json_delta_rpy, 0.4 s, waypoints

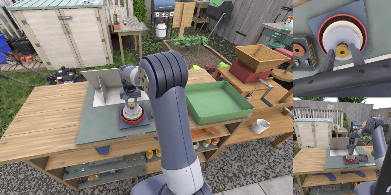R 547 111 126, 0 0 -100, 4 100 0, 38. Base. Camera 21 136 690, 70 -15 -70, -22 -98 0

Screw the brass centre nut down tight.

{"arm": {"position": {"x": 0.7, "y": 0.1, "z": 0.0}, "rotation": {"roll": 0.3, "pitch": 0.0, "yaw": 2.7}, "grip": 0.00}, "base": {"forward": 0.0, "left": -0.2, "turn_left": 0.0}}
